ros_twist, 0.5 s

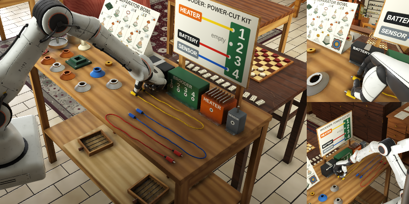R 665 298 4, -17 36 -92, 88 47 2, 6, tips 26 46 154, 25 86 156, 9 62 106, -14 57 94, -30 55 85. Base. Camera 235 -1037 951, 27 76 -59, 94 -34 0

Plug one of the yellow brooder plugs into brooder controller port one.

twist: {linear: {x: -0.001, y: 0.000, z: 0.003}, angular: {x: 0.00, y: 0.00, z: 0.00}}
gripper: {position: 0.022}
thumb: {thumb_x: -0.002, thumb_y: -0.005, thumb_z: 0.000}
index: {index_x: -0.001, index_y: 0.004, index_z: 0.001}
middle: {middle_x: 0.000, middle_y: 0.000, middle_z: 0.000}
ring: {ring_x: 0.000, ring_y: 0.000, ring_z: 0.000}
little: {little_x: 0.000, little_y: 0.000, little_z: 0.000}
cmd_vel: {linear: {x: 0.000, y: 0.000}, angular: {z: 0.000}}
